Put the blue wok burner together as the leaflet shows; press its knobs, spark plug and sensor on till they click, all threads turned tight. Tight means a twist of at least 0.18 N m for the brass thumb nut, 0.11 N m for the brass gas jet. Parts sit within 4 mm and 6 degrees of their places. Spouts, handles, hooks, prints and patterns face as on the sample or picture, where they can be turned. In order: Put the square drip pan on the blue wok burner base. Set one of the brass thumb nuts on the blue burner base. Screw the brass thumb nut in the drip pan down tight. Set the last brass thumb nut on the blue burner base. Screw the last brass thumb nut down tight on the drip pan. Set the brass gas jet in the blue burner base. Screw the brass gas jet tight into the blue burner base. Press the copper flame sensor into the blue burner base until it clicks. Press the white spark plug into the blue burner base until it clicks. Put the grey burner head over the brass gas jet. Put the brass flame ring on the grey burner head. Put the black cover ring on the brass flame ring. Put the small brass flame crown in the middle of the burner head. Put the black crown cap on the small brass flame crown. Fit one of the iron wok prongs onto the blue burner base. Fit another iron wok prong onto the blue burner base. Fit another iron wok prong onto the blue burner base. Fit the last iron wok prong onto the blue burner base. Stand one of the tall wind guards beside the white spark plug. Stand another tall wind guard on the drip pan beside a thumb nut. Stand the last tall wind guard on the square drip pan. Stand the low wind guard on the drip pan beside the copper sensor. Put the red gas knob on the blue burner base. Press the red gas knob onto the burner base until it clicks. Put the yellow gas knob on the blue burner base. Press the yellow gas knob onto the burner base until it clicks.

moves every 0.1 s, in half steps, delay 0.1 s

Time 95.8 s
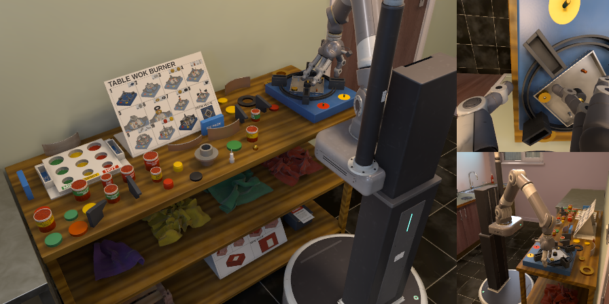C537 R607731691496600497418495443077t500448676i530623659m500549678r470625656e610608610

R491500531
R485500523
Rm500491500
Rm500489500
Rm500487500
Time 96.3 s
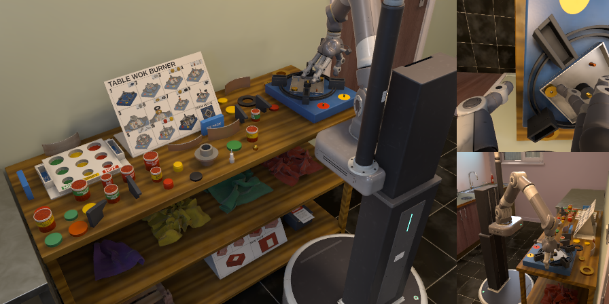C537 R607731696496600496418494442086t500448676i530623659m500558678r470625656e610611614

Rm500485500
R494498505m500483500
R483498501m500482500
R479500494m500482499
R481500486m500484499
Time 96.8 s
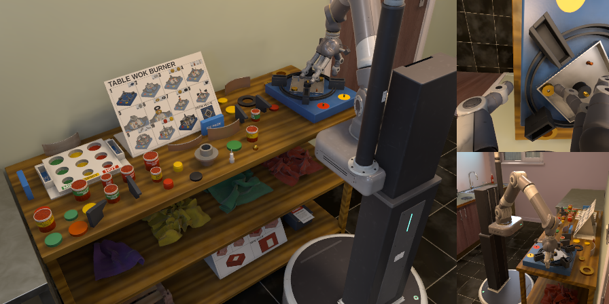C537 R605731695496600496418494442079t500448676i530623659m500551678r470625656e609611614

R498500480
R519500479m500494499
R531498488m500498500
R529500509m500501500
R513500525m500507501
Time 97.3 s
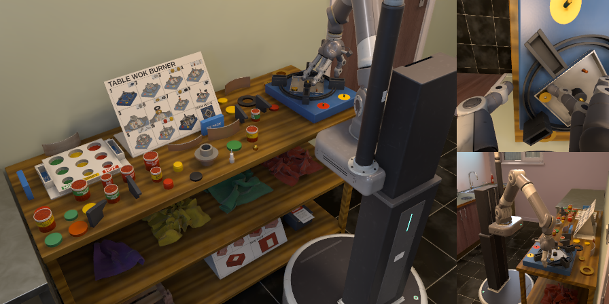C537 R607731691496600497418495443068t500448676i530623659m500539677r470625656e610608611

R497502530m500505500
R487502528m500503500
R483502522502502501500
Rm500497500
Rm500493500
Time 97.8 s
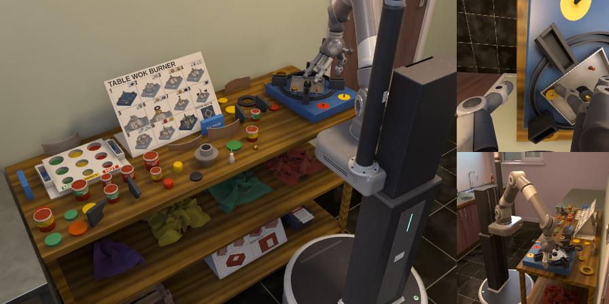C537 R608731695495600496419494442084t500448676i530623659m500556678r470625656e611611614

Rm500490500
R492500512t500501500i500502498m500495501r500499501
R481502507t500505499i500499500m500492500r500496503
R474502503502506501500t500508499i500496504m500487500r500493506
R478504497499506504500t500508499i500493506m500486499r500493506
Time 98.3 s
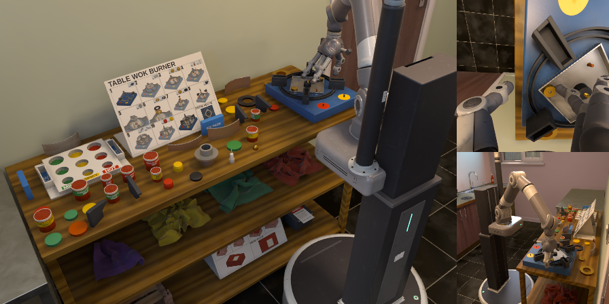C537 R606731695495600496419494442081t500450676i530620661m500555678r470623658e611611614

R492506491493502508500t500496500i500505496m500497500r500503498
R499508496490498514500
R499508502489496515500i500505495m500504501
R499508504489494515500i500505496
R501508502491494514500i500504496
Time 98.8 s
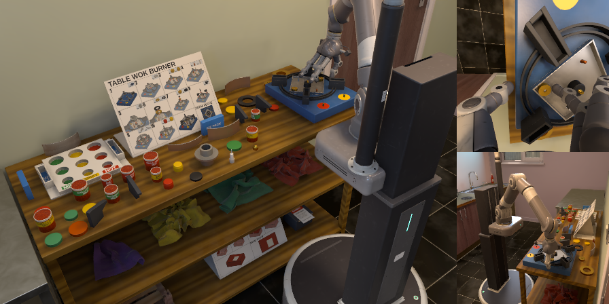C537 R604733695485598489421481442077t500449675i530621661m500550678r470625657e613613617

R499506502495496509500i500503497
Ri500504496
Ri500503497
Ri500503497
Rt500505501i500505496m500495500
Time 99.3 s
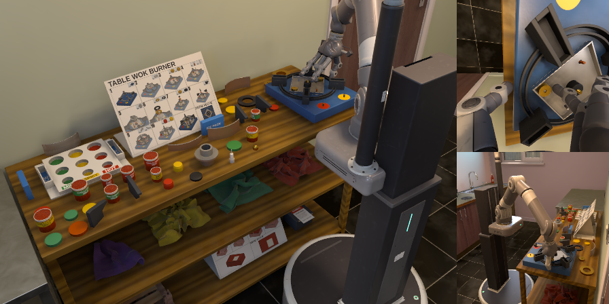C537 R603734695480597485423475441079t500448675i530620661m500551678r470625657e617616620

R502500501501500498500t500512501m500488500
R502500501t500512500
Rt500507500m500499500
Rt500508498i500501499m500485497r500498501
R500500500498502499500t500521495i500497502m500465490r500495504
Rt500534490i500494505m500446480r500492506
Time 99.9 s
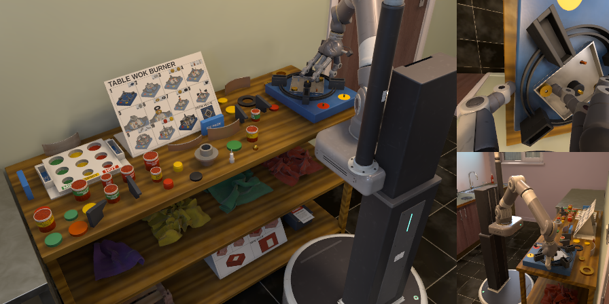C537 R604734695481597485423476441069t500454676i530623659m500547679r470624658e616616620

Rt500536489i500492506m500444478r500492506
Rt500538488i500494505m500443477r500492506
Ri500495503r500492505
Ri500498501r500492505
R500498500500502500500i500498501r500492505
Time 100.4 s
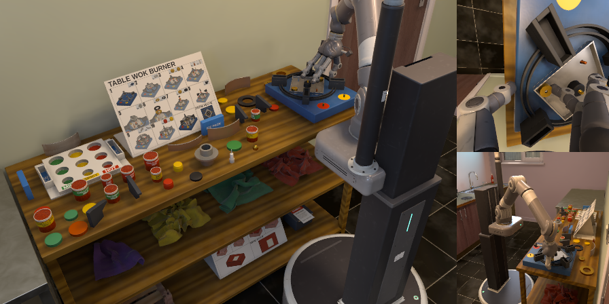C537 R604734695482597485423476441066t500455676i530610669m500545678r470613666e616617620

R499498502500504500500i500494504r500492505
Ri500493504r500492505
R499498504500506500500i500495503r500492504
R497498503500510500500r500492504
R496498505500510500500i500498501r500493503
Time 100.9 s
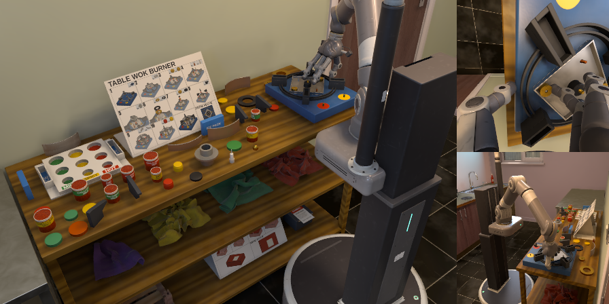C537 R604734695481597486422476443066t500456676i530603673m500545678r470601673e616616620

R496498507500510500500
R496498507500512500500
Ri500498501
Ri500498501
Ri500498501
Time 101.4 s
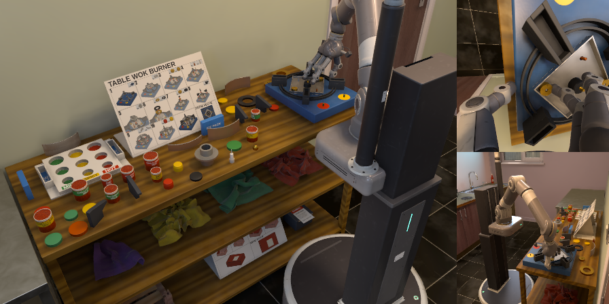C537 R604734695481597487419476446066t500456676i530600674m500545678r470595676e616616620

Ri500498501
hold
R496498507498508499500
R496498507498510499500i500499500
R496498507500512500500i500499500
Rt500537489i500499500
Ri500497501
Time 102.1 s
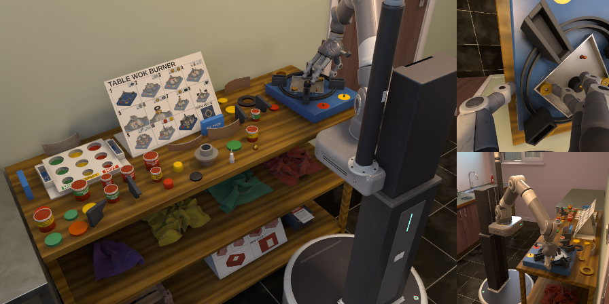C537 R603734695480597487418476448066t500456675i530598675m500545678r470595676e616616620

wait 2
R499498504500500500500t500525494m500461489
R499498502500496500500t500506499i500501500m500490499
R499498502498498499500t500499500m500501500
Rt500497500m500502500
Rt500496500m500502500
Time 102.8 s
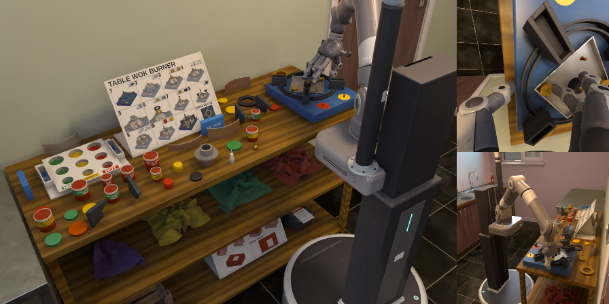C537 R604734695481597486420476445069t500455676i530596676m500547678r470595676e616616620

Rt500494500i500503498m500504500r500504498
R500492500t500492500i500515491m500506500r500517491
R500484500i500517490r500520489
R500474500i500519488m500502500r500517490
R500468500i500515489r500515489
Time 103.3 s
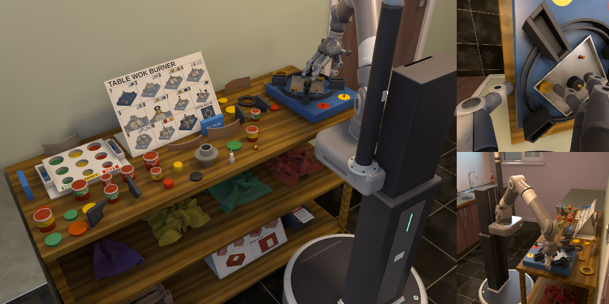C537 R603732696481597486419476446082t500448675i530607670m500553678r470608669e616616620

R500468500t500499500i500511491m500499500r500511492
R500474500i500507494r500508493
R499484498r500504497
Ri500502498
R500500500r500501499
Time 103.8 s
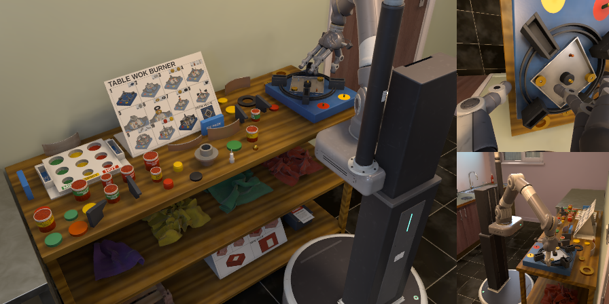C537 R603725696481597486419476446085t500445676i530623658m500553678r470623658e616613617

hold
hold
Rr500504497
Rt500498501m500502500
Rt500489503m500511502
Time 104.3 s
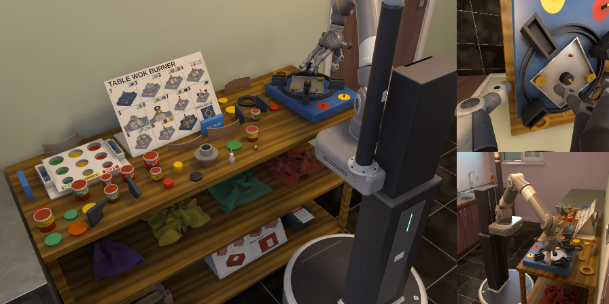C537 R603725696481597486419476446085t500445676i530624657m500553678r470621660e616613617

Rt500479504m500524502r500501499
Rt500469501m500531500
Rt500471498m500527498
hold
Rt500490497
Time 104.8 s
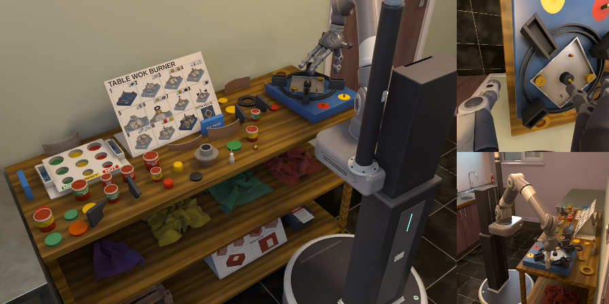C537 R603725696481597486419476446144t500417679i530624657m500584680r470625657e616613617

hold
Rt500499499
R500488500t500508500m500492500
R500466500t500511500m500488500e493490488
R495444494500504500500t500511500m500489500
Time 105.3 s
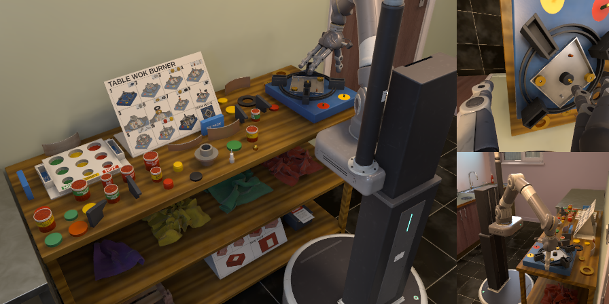C537 R603725696481597486419476446152t500408676i530624657m500590678r470625657e616613617

R488430486499512498500t500509499m500490499
R479436466495526494500t500507499m500489499
R459460442492544491500t500507499m500489499
R447484427491558489500t500506500m500488500
R444502422491562487500t500507500m500487500
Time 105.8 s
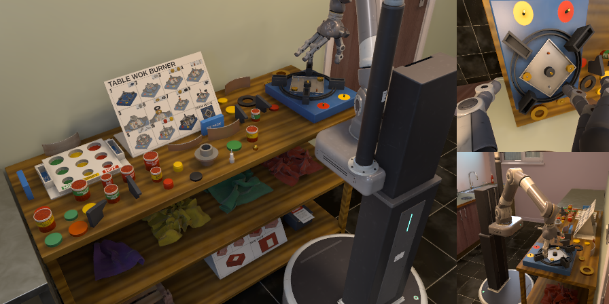C537 R598709688482597487409478464122t500424676i530624657m500569678r470625657e612604606

R444512422491564487500t500507500m500487501
R444514422493564489500t500508499m500487500
R444514422493564489500t500509500m500488500
R445514420493564489500t500509500m500488495
R444514422493564489500t500509500m500488489
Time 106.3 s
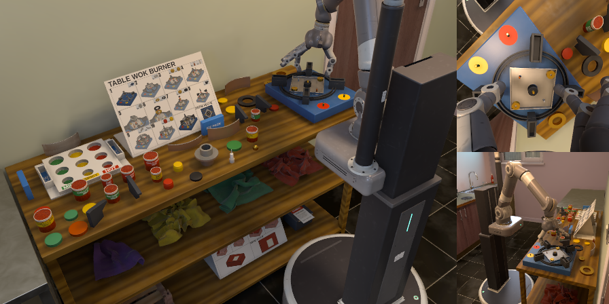C537 R584712669485598490403487519097t500433676i530624657m500553678r470625657e604595589

R442514422495564490500t500510500m500487483
R444512422495562490500t500510500m500489487
R446512423494562492500t500510500m500490492
R448514425496562493500t500511494m500492498
R448514425496562493500t500512489m500496499
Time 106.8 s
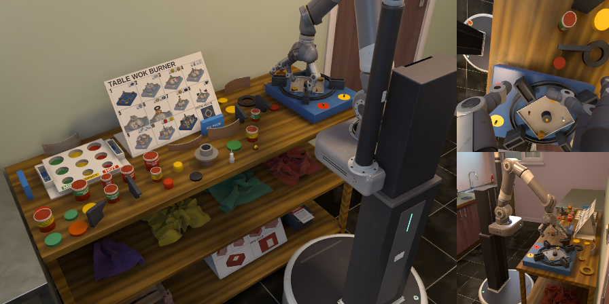C537 R567716646490599493435499576062t500447676i530624657m500532661r470625657e602591575

R445514427496560493500t500512485m500497499
R447514427496560493500t500513486m500498500
R448512430498560493500t500510491
R451512428497560495500t500508495
R449514428497558495500t500506499
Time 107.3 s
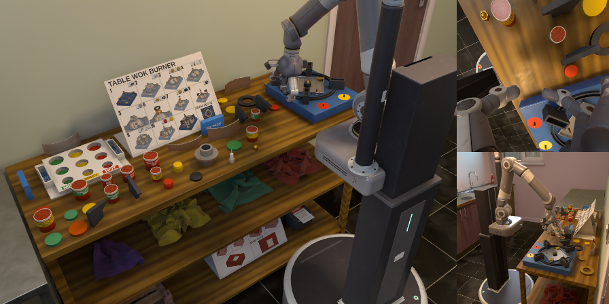C537 R552720626494600495488504599037t500466659i530624657m500526660r470625657e601589567

R448514430499558496500t500498504i500499502m500492497r500498502
R448512430500560494500t500502501i500501500m500500499r500499500
R449512428499560496500m500501500r500500499
R449514428499560496500r500501499
R451514428501560496500
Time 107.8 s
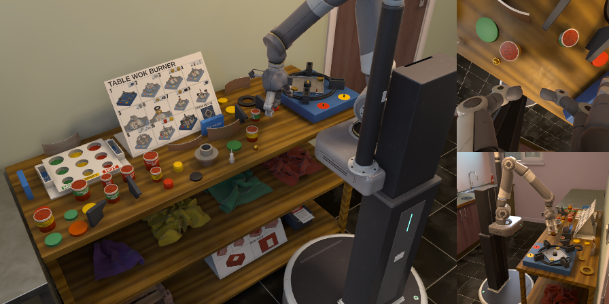C537 R537723607497600497543504590031t500470659i530625656m500524659r470623658e598589562

R449516428501560496500
R450524430501558496500
R454534438501554498500
R465540452501542498500
R481542473500522500500
